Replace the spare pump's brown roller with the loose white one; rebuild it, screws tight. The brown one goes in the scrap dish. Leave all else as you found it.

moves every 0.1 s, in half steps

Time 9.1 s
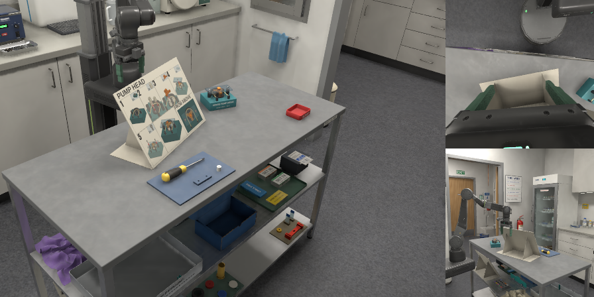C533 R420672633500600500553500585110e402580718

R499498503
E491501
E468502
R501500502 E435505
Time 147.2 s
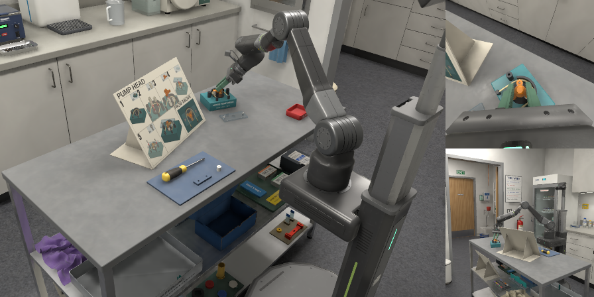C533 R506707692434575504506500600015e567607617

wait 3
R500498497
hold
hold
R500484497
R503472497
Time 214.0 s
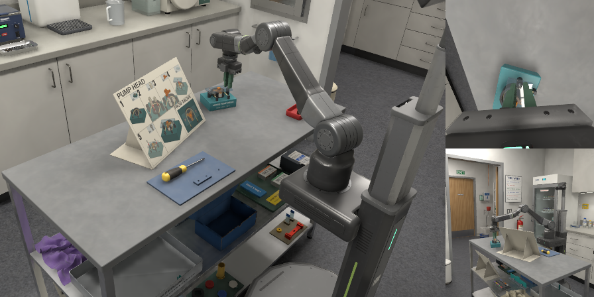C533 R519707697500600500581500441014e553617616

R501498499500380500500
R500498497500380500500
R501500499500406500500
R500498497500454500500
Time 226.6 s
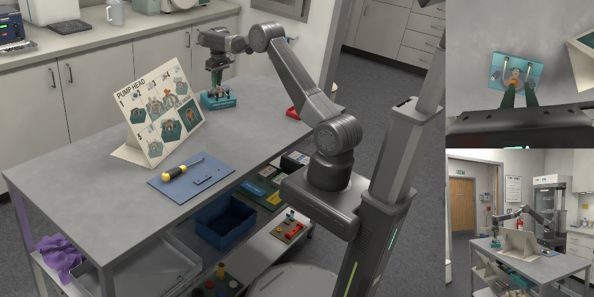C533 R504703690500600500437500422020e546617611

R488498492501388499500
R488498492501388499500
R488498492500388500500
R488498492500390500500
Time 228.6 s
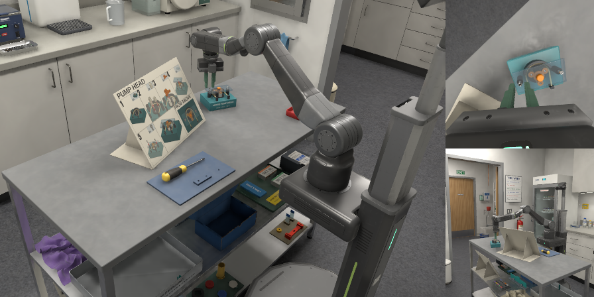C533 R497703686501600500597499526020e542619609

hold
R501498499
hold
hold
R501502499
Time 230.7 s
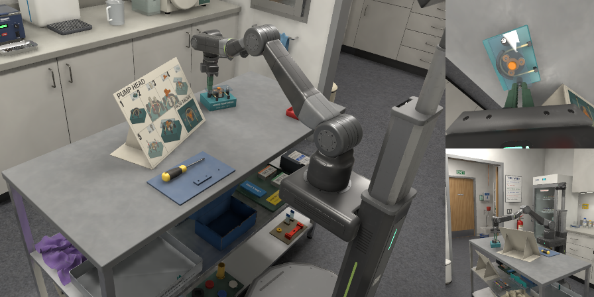C533 R497706687500600499524500403008e542620610

R500498497500620500500
R500498497500620500500
R500498497500620500500
R501498499500620500500
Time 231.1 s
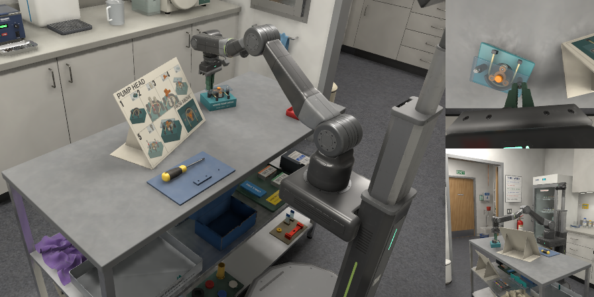C533 R497706687500600500440500420008e542620610

R501498499500620500500
R501498499501620501500
R501498499501620501500
R501498499500620500500
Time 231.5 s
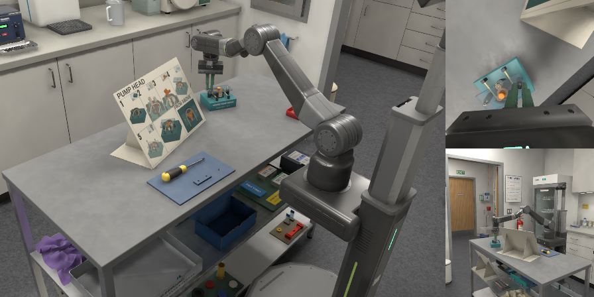C533 R497706687500600501400500508008e542619610

R501498499499620501500
R501498499501622501500
R501498499500622500500
R501498499500620500500
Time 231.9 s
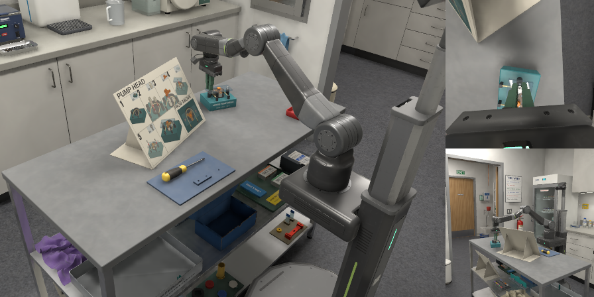C533 R497706687500600500444500583008e542619610

R501498499500620500500
R501498499501620501500
R501498499501612501510
R501498499500570500506
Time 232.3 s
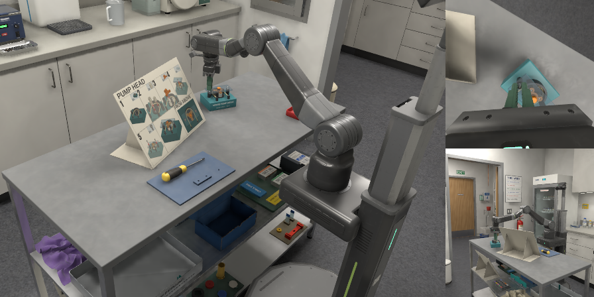C533 R497706687500600500528500596008e542619610

R501498499500526500500
hold
hold
hold
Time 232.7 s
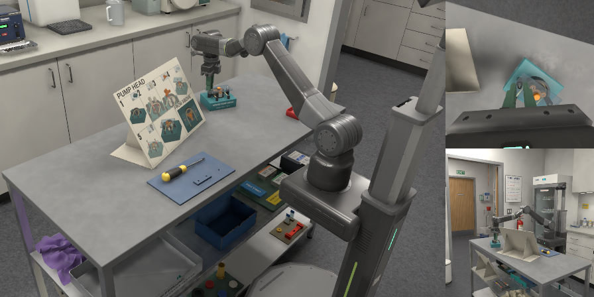C533 R497706687500600500539500592014e542619610

R500500497500492500500
R500498497500450500500
R501498499500406500500
R501498499500384500500
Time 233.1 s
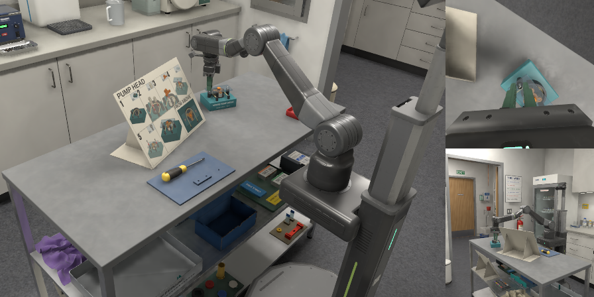C533 R497706687500600500515500599014e542619610

R503498497500380500500
R501498499500380500500
R501498499500380500500
R501500499500380500500
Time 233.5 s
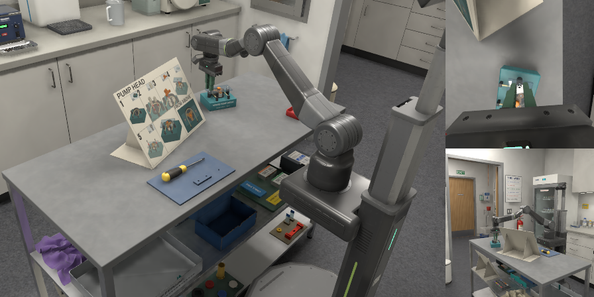C533 R497706687500600500425500566014e542620610

R500498497500380500500
R500498497500378500500
R503498497500378500500
R503498497500380500500
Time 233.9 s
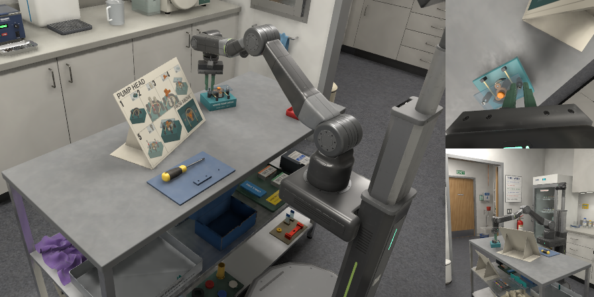C533 R497706686500600500402500482014e542620610

R501498499501380501500
R501498499501380501500
R501498499501380499500
R501498499501380499500
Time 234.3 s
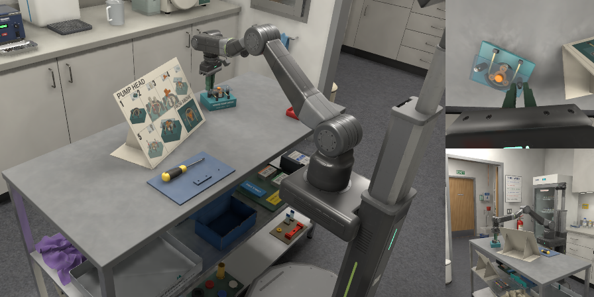C533 R497706687500600500452500412014e542619610

R500500497500380500500
R501498499500380500500
R501498499500380500500
R501498499500380500500
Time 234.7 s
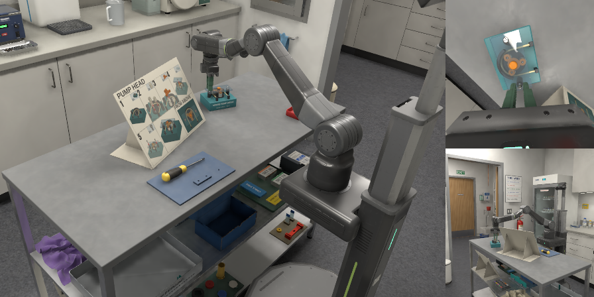C533 R497706687500600500539500408014e542620610

R501498499501380499500
R501498499503380500500
R501498496500380500500
R503498497500380500500
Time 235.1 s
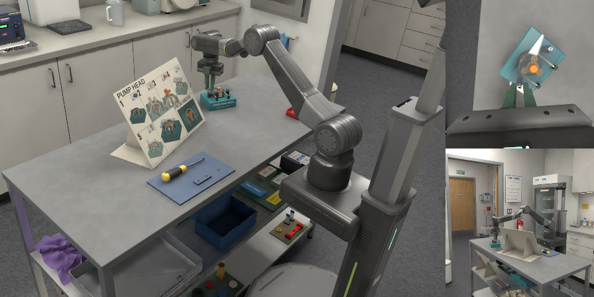C533 R497706686500600500593500462014e542620610

R501498499500388500500
R501498499500428500500
hold
hold
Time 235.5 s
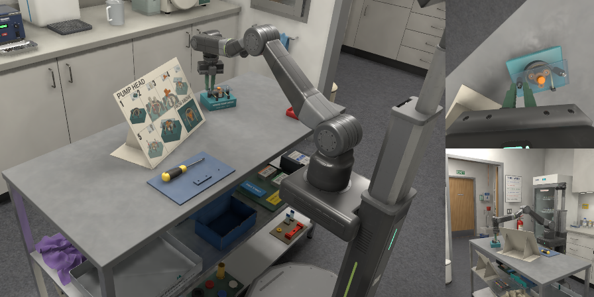C533 R497706686500600500597500526014e542620610

hold
R501498499500500500486
hold
hold
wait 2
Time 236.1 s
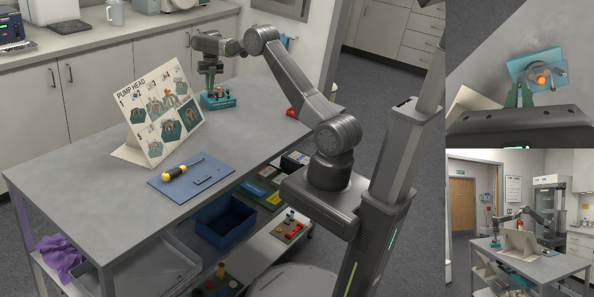C533 R497706687500600500597500526008e542620610

hold
R501498499500526500500
R501498499500574500500
R501498499501608501500
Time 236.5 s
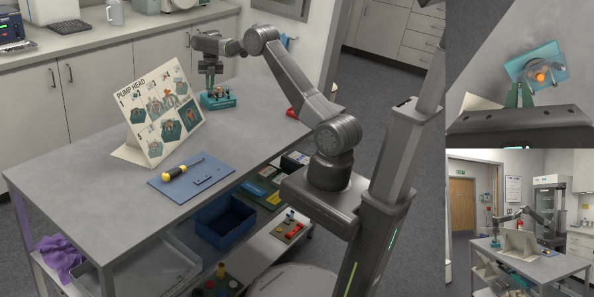C533 R497706687500600500599500512008e542620610

R501498499501620501500
R501498499500620500500
R501498499500620500500
R501498499500620500500
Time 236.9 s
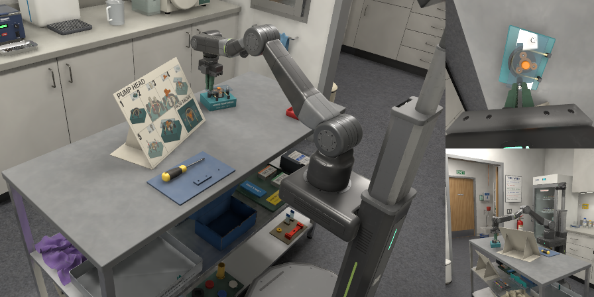C533 R497706687500600500564500423008e542619610

R501498499500620500500
R501498499500620500500
R501498499500620500500
R501498499499620501500
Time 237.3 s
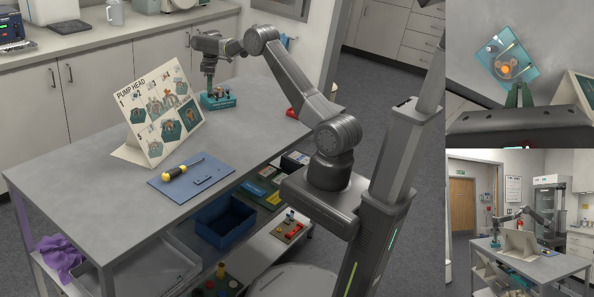C533 R497706687500600500480500402008e542620610

R501498499500620500500
R501498499500620500500
R501498499500620500500
R501498499501622501500
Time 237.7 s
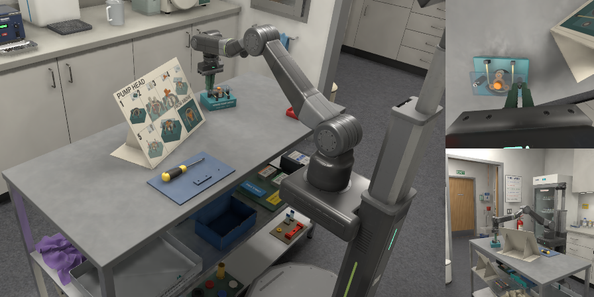C533 R497706687500600500411500454008e542620610

R501498499501622501500
R500498497500620500500
R500498497499620501500
R500498497501620501500
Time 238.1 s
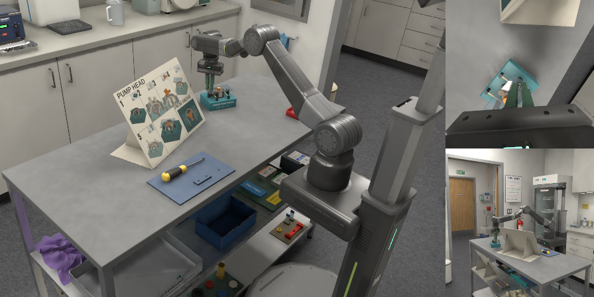C533 R497706687500600500409500541008e542620610

R501498499500620500500
R501498499500620500500
R501498499501620501500
R501498499501620501500
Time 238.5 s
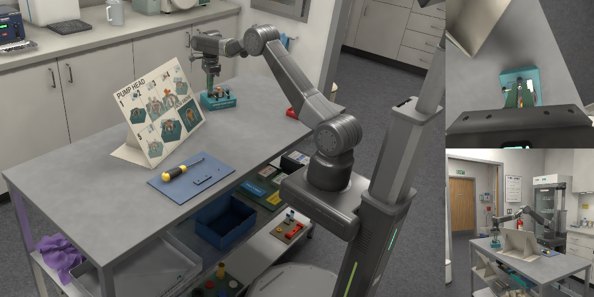C533 R497706687500600500475500597008e542619610

R500498497500620500500
R501498499500594500510
R501498499501546501506
hold
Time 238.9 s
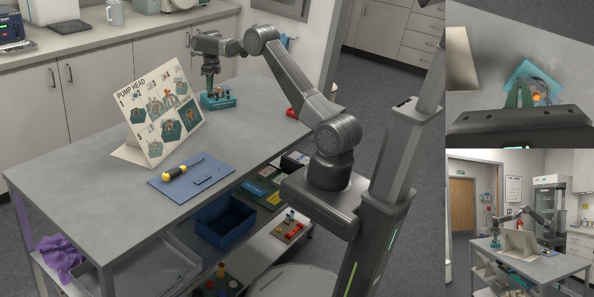C533 R497706687500600500538499592015e542619610

hold
R500498497500472500500
R500498497500426500500
R501498499500392500500
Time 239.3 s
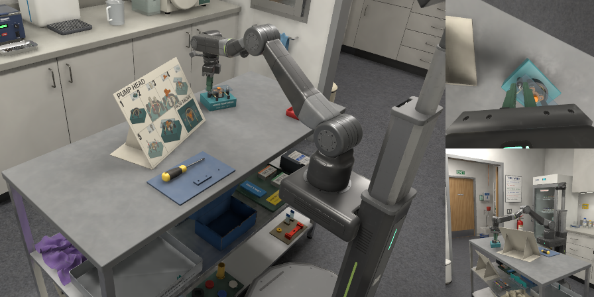C533 R497706686500600501514499599014e542619610

R501498499500382500500
R501500499500380500500
R501500499500380500500
R501498499500380500500
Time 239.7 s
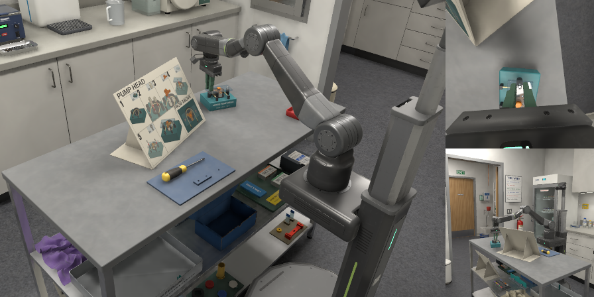C533 R497706687500600500432499574014e542619610

R501498499500380500500
R501498499501380499500
R501498499501380499500
R501498496500378500500
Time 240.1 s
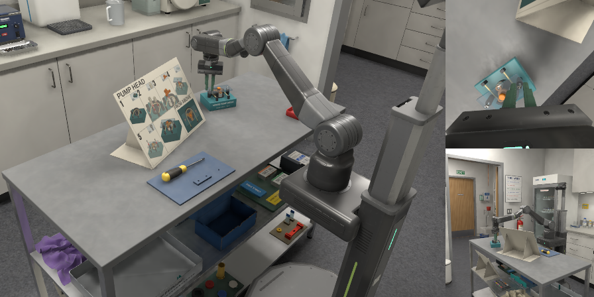C533 R497706687500600500400500494014e542619610

R501498496500378500500
R501498499500380500500
R501498499500380500500
R501498499500380500500
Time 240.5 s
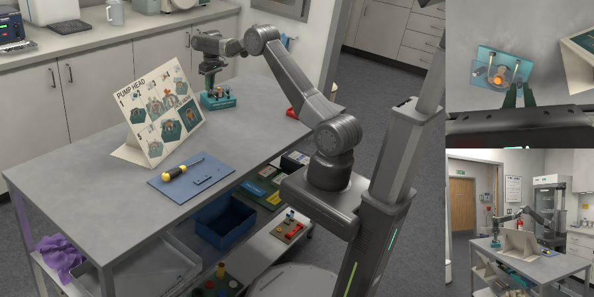C533 R497706687500600500443500418014e542620610

R501498499500380500500
R501498499501380499500
R501498499501380499500
R500498497500380500500
